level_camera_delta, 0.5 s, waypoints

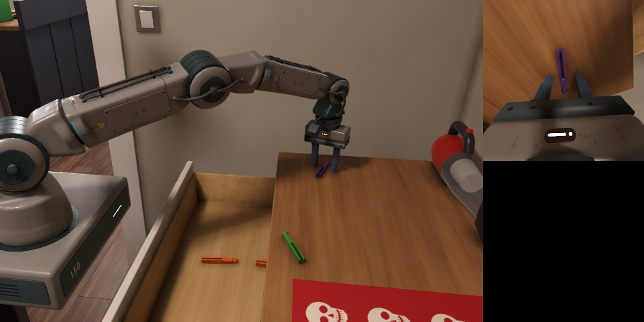R 233 529 1000, 3 100 5, -88 0 48, 44. Camera 1404, 0 46 89, 100 0 0

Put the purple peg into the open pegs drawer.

R500499500499501501456
